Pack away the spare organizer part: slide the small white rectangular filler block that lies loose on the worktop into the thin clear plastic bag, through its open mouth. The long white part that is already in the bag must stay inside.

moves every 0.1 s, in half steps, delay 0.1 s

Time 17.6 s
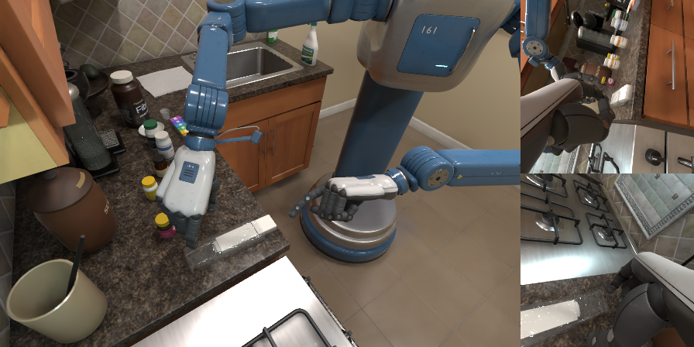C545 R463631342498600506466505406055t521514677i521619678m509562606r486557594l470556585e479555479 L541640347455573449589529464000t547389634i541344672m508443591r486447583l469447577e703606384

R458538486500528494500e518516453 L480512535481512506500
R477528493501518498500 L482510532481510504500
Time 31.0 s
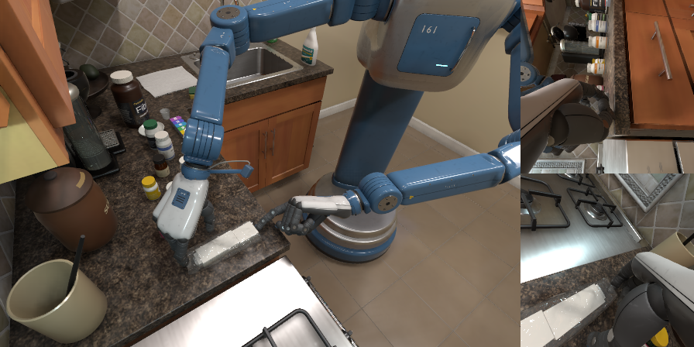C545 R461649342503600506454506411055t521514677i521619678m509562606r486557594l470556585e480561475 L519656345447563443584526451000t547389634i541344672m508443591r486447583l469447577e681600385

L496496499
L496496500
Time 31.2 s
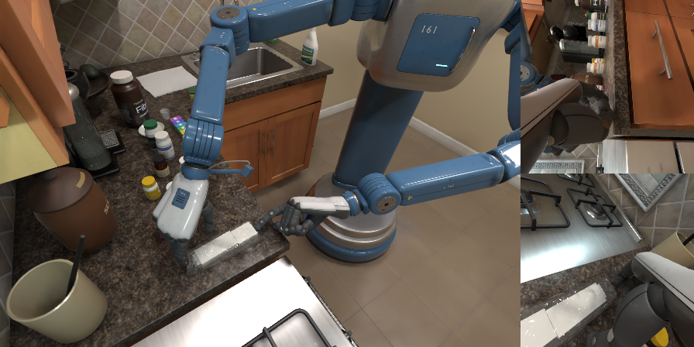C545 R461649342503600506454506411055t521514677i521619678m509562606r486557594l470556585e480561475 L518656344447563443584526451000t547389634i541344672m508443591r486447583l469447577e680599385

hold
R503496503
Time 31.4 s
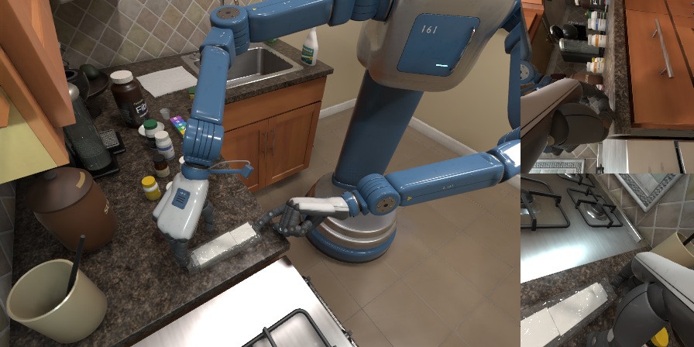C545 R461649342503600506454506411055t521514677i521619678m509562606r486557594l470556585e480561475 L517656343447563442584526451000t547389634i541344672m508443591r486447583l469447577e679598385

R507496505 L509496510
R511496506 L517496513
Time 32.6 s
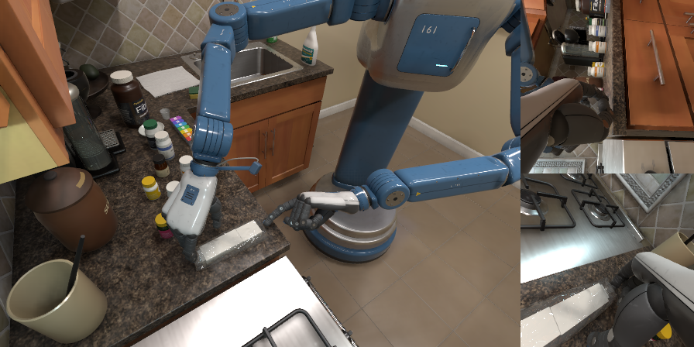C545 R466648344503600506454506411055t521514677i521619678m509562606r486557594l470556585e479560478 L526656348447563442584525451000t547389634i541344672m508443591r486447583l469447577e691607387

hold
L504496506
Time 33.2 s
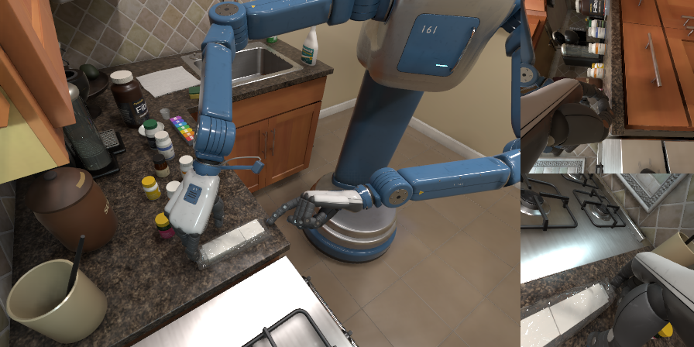C545 R467648345503600506454506411055t521514677i521619678m509562606r486557594l470556585e479560478 L528656350447563442584526451000t547389634i541344672m508443591r486447583l469447577e692608388

R503496503
hold
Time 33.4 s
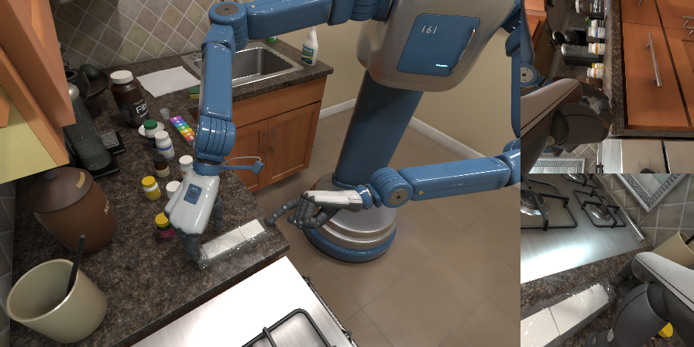C545 R467648345503600506454506411055t521514677i521619678m509562606r486557594l470556585e479560479 L528656350447563442584526451000t547389634i541344672m508443591r486447583l469447577e692608388

hold
hold
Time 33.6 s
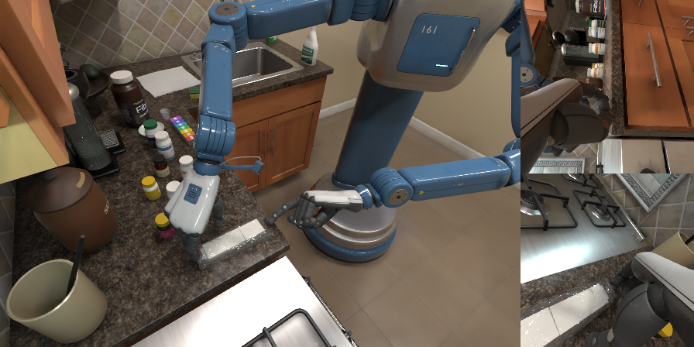C545 R467648345503600506454506411055t521514677i521619678m509562606r486557594l470556585e479560479 L528656350447563442584526451000t547389634i541344672m508443591r486447583l469447577e692608388

hold
hold
hold
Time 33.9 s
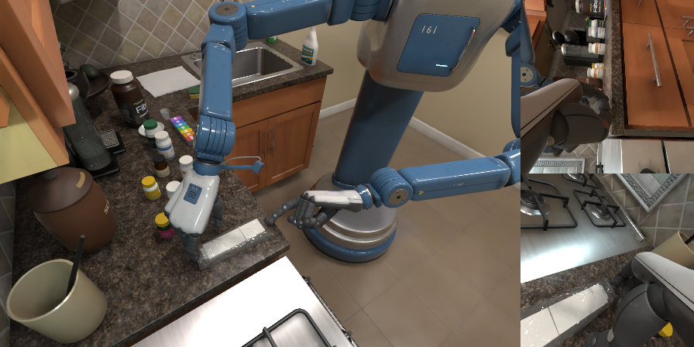C545 R467648345503600506454506411055t521514677i521619678m509562606r486557594l470556585e479560479 L528656350447563442584526451000t547389634i541344672m508443591r486447583l469447577e692608388

hold
hold
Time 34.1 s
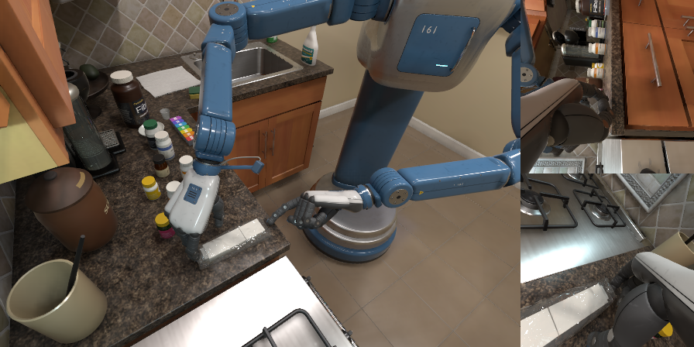C545 R467648345503600506454506411055t521514677i521619678m509562606r486557594l470556585e479560479 L528656350447563442584526451000t547389634i541344672m508443591r486447583l469447577e692608388

hold
hold
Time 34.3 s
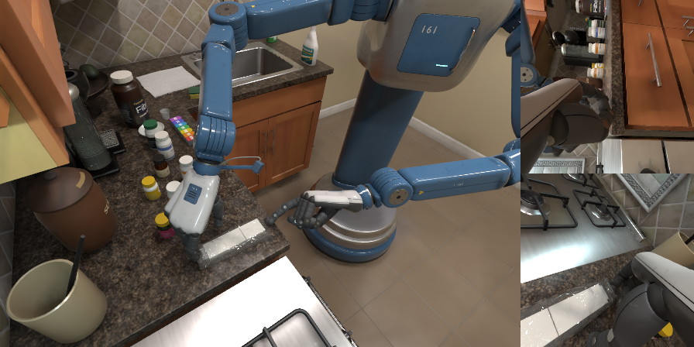C545 R467648345503600506454506411055t521514677i521619678m509562606r486557594l470556585e479560479 L528656350447563442584526451000t547389634i541344672m508443591r486447583l469447577e692608388

hold
hold
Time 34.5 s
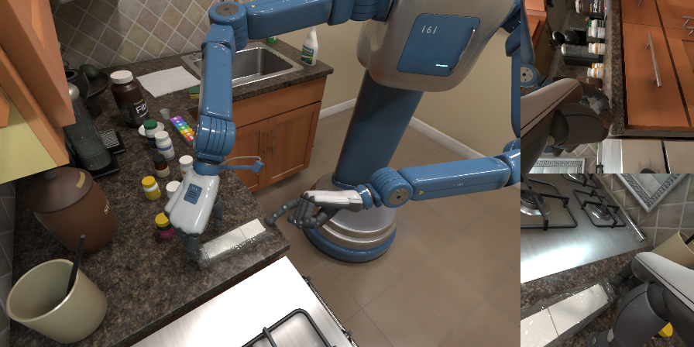C545 R467648345503600506454506411055t521514677i521619678m509562606r486557594l470556585e479560479 L528656350447563442584526451000t547389634i541344672m508443591r486447583l469447577e692608388

hold
hold
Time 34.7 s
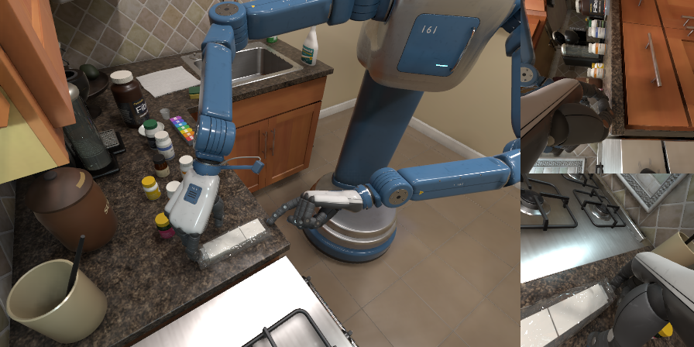C545 R467648345503600506454506411055t521514677i521619678m509562606r486557594l470556585e479560479 L528656350447563442584526451000t547389634i541344672m508443591r486447583l469447577e692608388

hold
hold
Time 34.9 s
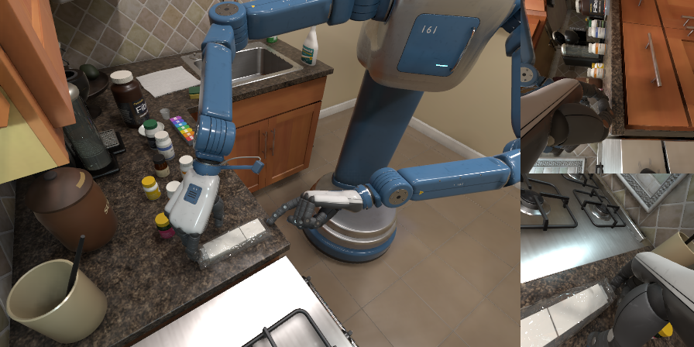C545 R467648345503600506454506411055t521514677i521619678m509562606r486557594l470556585e479560479 L528656350447563442584526451000t547389634i541344672m508443591r486447583l469447577e692608388

hold
hold
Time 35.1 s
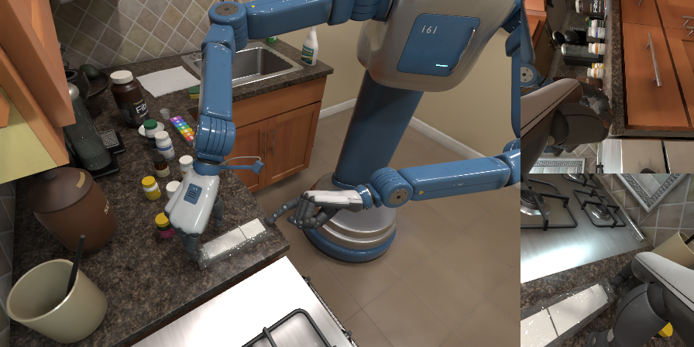C545 R467648345503600506454506411055t521514677i521619678m509562606r486557594l470556585e479560479 L528656350447563442584526451000t547389634i541344672m508443591r486447583l469447577e692608388

hold
hold
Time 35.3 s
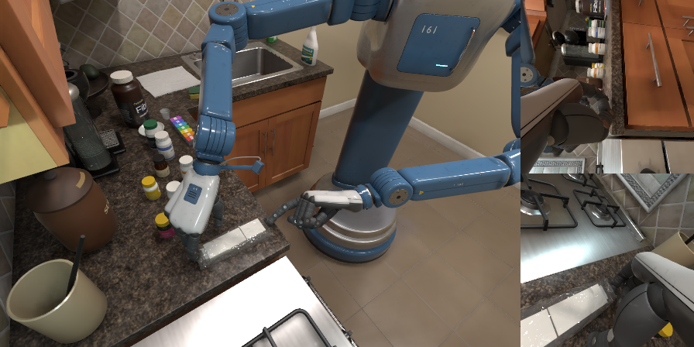C545 R467648345503600506454506411055t521514677i521619678m509562606r486557594l470556585e479560479 L528656350447563442584526451000t547389634i541344672m508443591r486447583l469447577e692608388

hold
hold
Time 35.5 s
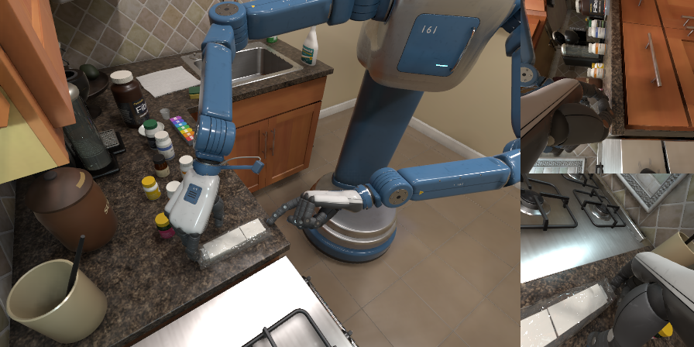C545 R467648345503600506454506411055t521514677i521619678m509562606r486557594l470556585e479560479 L528656350447563442584526451000t547389634i541344672m508443591r486447583l469447577e692608388

hold
hold
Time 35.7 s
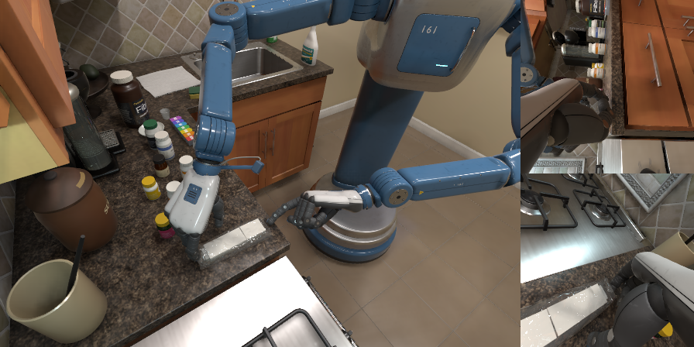C545 R467648345503600506454506411055t521514677i521619678m509562606r486557594l470556585e479560479 L528656350447563442584526451000t547389634i541344672m508443591r486447583l469447577e692608388

hold
hold
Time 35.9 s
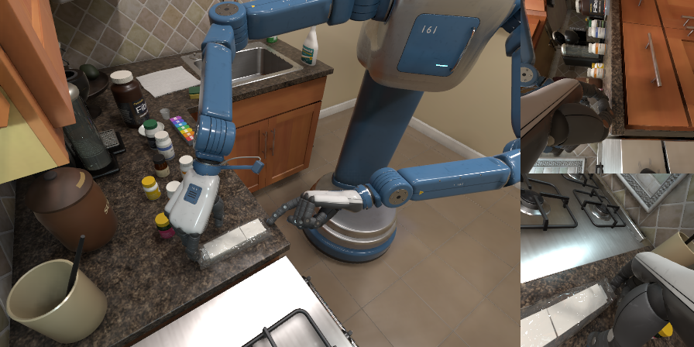C545 R467648345503600506454506411055t521514677i521619678m509562606r486557594l470556585e479560479 L528656350447563442584526451000t547389634i541344672m508443591r486447583l469447577e692608388

hold
hold
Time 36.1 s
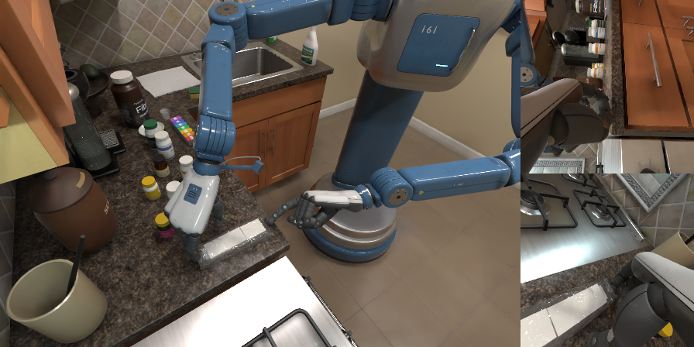C545 R467648345503600506454506411055t521514677i521619678m509562606r486557594l470556585e479560479 L528656350447563442584526451000t547389634i541344672m508443591r486447583l469447577e692608388

hold
hold
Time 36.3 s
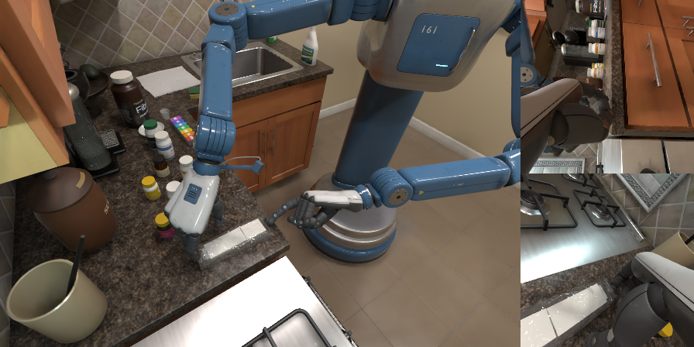C545 R467648345503600506454506411055t521514677i521619678m509562606r486557594l470556585e479560479 L528656350447563442584526451000t547389634i541344672m508443591r486447583l469447577e692608388

hold
hold
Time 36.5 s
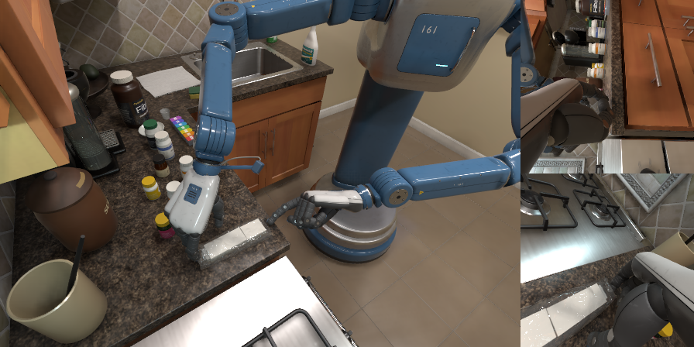C545 R467648345503600506454506411055t521514677i521619678m509562606r486557594l470556585e479560479 L528656350447563442584526451000t547389634i541344672m508443591r486447583l469447577e692608388

hold
hold
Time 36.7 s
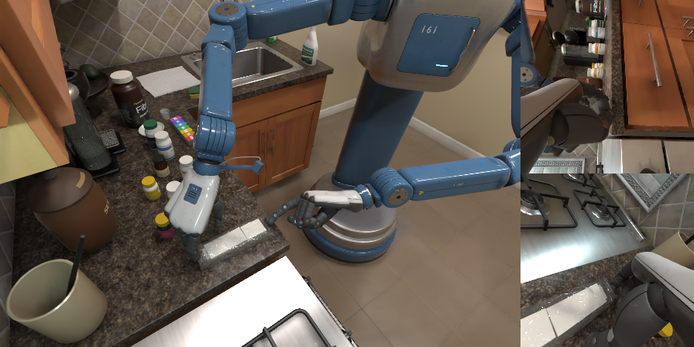C545 R467648345503600506454506411055t521514677i521619678m509562606r486557594l470556585e479560479 L528656350447563442584526451000t547389634i541344672m508443591r486447583l469447577e692608388

hold
hold
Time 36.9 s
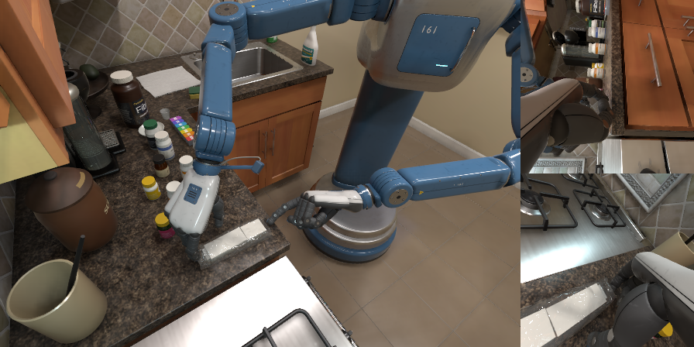C545 R467648345503600506454506411055t521514677i521619678m509562606r486557594l470556585e479560479 L528656350447563442584526451000t547389634i541344672m508443591r486447583l469447577e692608388

hold
hold
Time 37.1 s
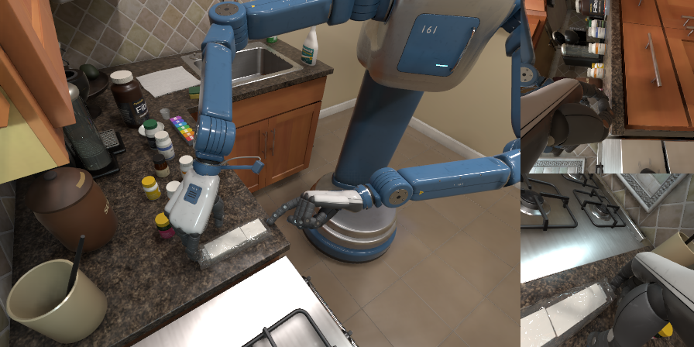C545 R467648345503600506454506411055t521514677i521619678m509562606r486557594l470556585e479560479 L528656350447563442584526451000t547389634i541344672m508443591r486447583l469447577e692608388

hold
hold
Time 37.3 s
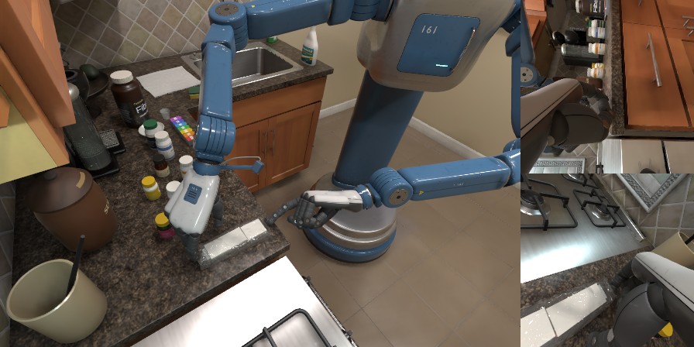C545 R467648345503600506454506411055t521514677i521619678m509562606r486557594l470556585e479560479 L528656350447563442584526451000t547389634i541344672m508443591r486447583l469447577e692608388

R493496495 L512496507
R482496491 L522496510
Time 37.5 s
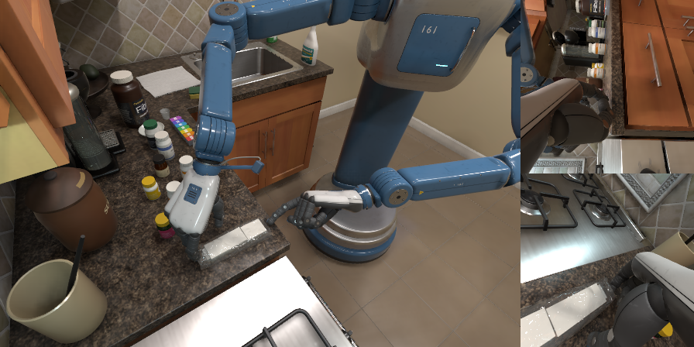C545 R467648344503600506454506411055t521514677i521619678m509562606r486557594l470556585e479560478 L528656350447563442584526451000t547389634i541344672m508443591r486447583l469447577e692609388

R475494486 L534494513
R472490485 L539490515
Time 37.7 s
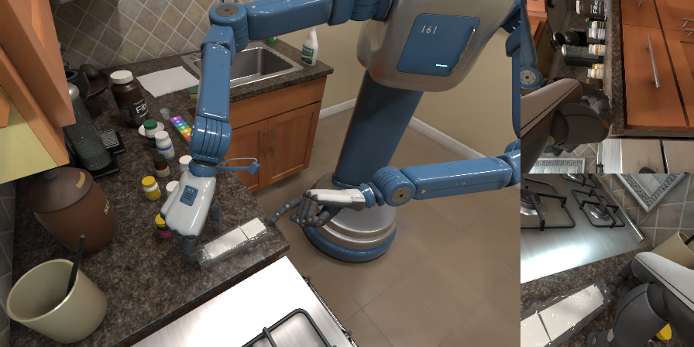C545 R464648343503600506454507411055t521514677i521619678m509562606r486557594l470556585e480560476 L531655351448563442584525451000t547389634i541344672m508443591r486447583l469447577e696610388

R478472490 L546482513506496500500
R489450496 L550476508511492498500
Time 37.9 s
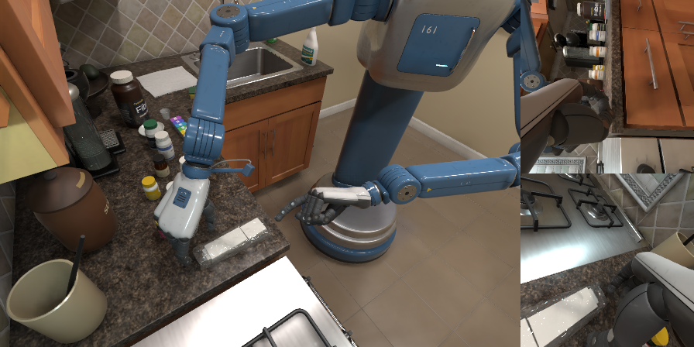C545 R461646341503600506454507411055t521514677i521619678m509562606r486557594l470556585e480560475 L537654352448564443584527454000t547389634i541344672m508443591r486447583l469447577e701612389

R504430501 L550468504516490498500
R512422507 L547460501519488496500
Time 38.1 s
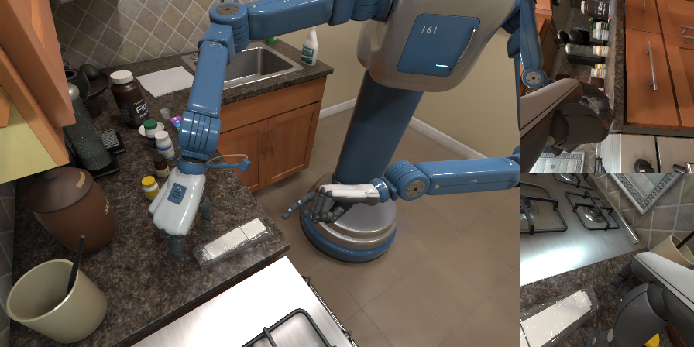C545 R461638341503600505454506411055t521514677i521619678m509562606r486557594l470556585e480558476 L542650353451568445586528458000t547389634i541344672m508443591r486447583l469447577e705613389

R519420512 L542456497520488497500
R527424514e496474505 L536454495520488497500
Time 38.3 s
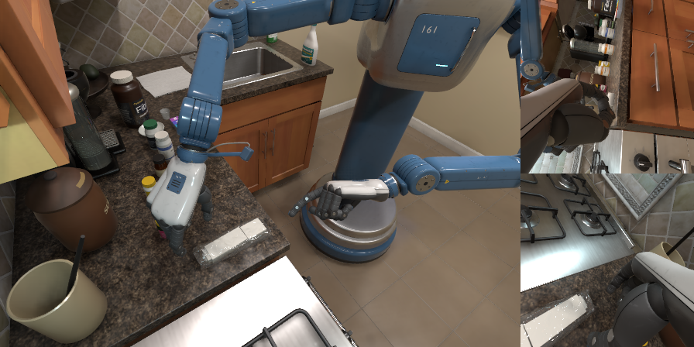C545 R462632342503600505454506412055t521514677i521619678m509562606r486557594l470556585e479555478 L546647353453571447588530462000t547389634i541344672m508443591r486447583l469447577e708613389

R537428516e496474505 L528450494519488496500
R543434523e495476507 L522448493516488498500
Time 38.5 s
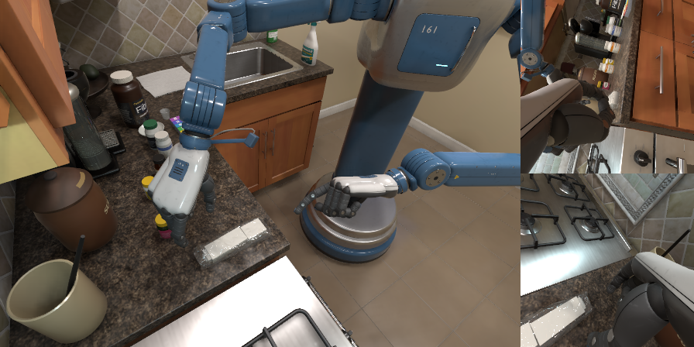C545 R467623344502600505454505412055t521514677i521619678m509562606r486557594l470556585e478552480 L549642352457576451590532470000t547389634i541344672m508443591r486447583l469447577e710612388

R542446525 L514454497514490497500
R535458520 L510462497511492498500
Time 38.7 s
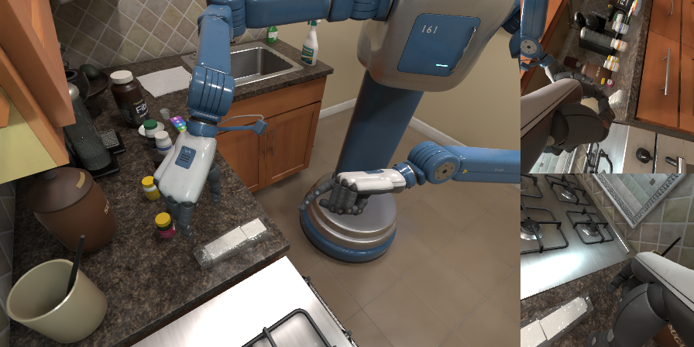C545 R471618347502600505454505412055t521514677i521619678m509562606r486557594l470556585e477550483 L551638351459579454591532474000t547389634i541344672m508443591r486447583l469447577e710611387

R521478512 L503474499507496498500
hold
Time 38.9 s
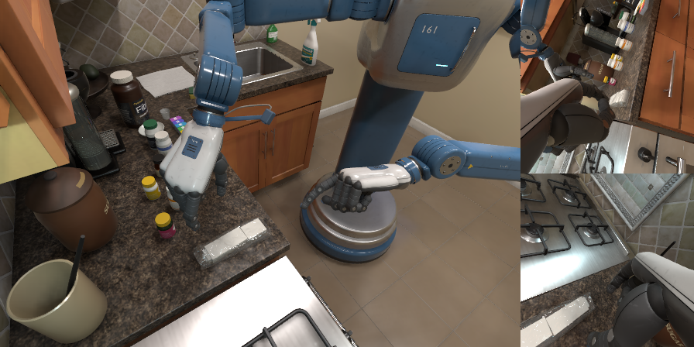C545 R472617348502600505454505412055t521514677i521619678m509562606r486557594l470556585e476549484 L551636351460580455591533476000t547389634i541344672m508443591r486447583l469447577e710610386

R504498501 L501498503
hold
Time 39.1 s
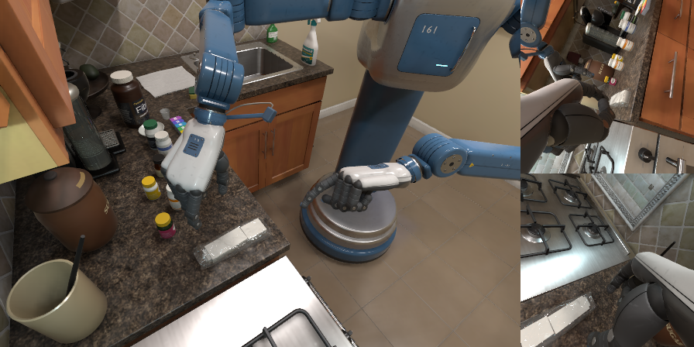C545 R472617347503600505454506412055t521514677i521619678m509562606r486557594l470556585e477549484 L551636351460580455592532476000t547389634i541344672m508443591r486447583l469447577e710610386

hold
hold
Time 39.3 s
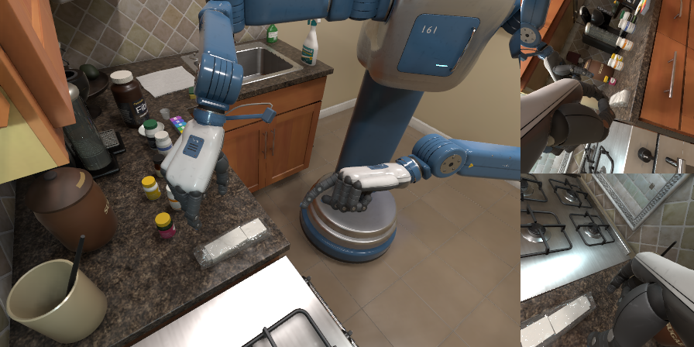C545 R472617347503600506454506411055t521514677i521619678m509562606r486557594l470556585e477549484 L551636351460580455592532476000t547389634i541344672m508443591r486447583l469447577e710610386

hold
hold
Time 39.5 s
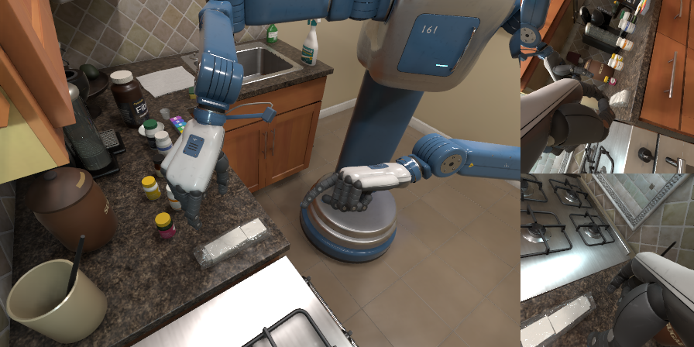C545 R472617348503600506454506411055t521514677i521619678m509562606r486557594l470556585e477549484 L551636351460580455591532476000t547389634i541344672m508443591r486447583l469447577e710610386

hold
hold
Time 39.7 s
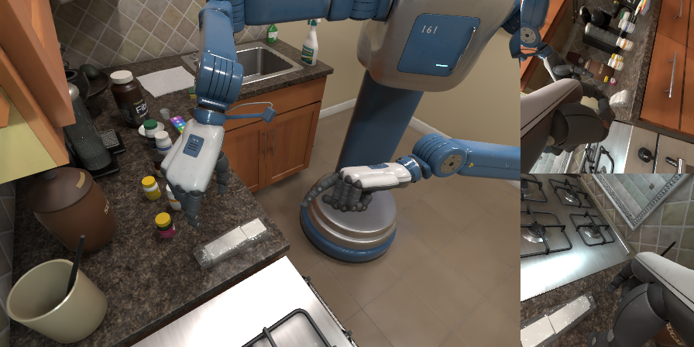C545 R472617348503600506454506411055t521514677i521619678m509562606r486557594l470556585e477549484 L551636351460580455592532476000t547389634i541344672m508443591r486447583l469447577e710610386

R504496501
hold
